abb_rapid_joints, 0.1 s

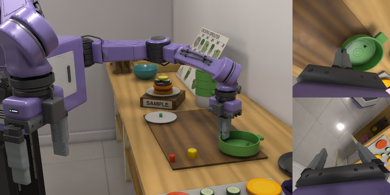R joints 150 0 -46 83 49 -91 -20, 468 -501 248, 0 0 -100, 0 100 0, 94. L joints 92 25 82 60 -52 -103 -47, 635 172 45, -1 0 -100, 91 -42 -1, 4. Torso joints 675. Base. Camera 867 -954 543, -39 87 -31, 92 40 -3
T_ROB_R: MoveAbsJ [149.7,-0.3,-45.9,82.9,49.0,-90.8,-20.3], vmax, fine, tool0;
T_ROB_R: g_MoveTo 94.0;
T_ROB_L: MoveAbsJ [92.4,24.5,82.3,60.0,-52.3,-103.3,-47.3], vmax, fine, tool0;
T_ROB_L: g_MoveTo 4.1;
Set_torso [675.3];
Set_base [0.0,0.0,0.0];

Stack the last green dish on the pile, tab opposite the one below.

T_ROB_R: MoveAbsJ [149.9,-0.4,-45.9,83.1,49.0,-90.8,-20.3], vmax, fine, tool0;
T_ROB_L: MoveAbsJ [96.1,29.0,82.9,65.3,-49.5,-107.3,-42.4], vmax, fine, tool0;
T_ROB_L: g_MoveTo 0.0;
Set_base [0.1,0.0,0.0];
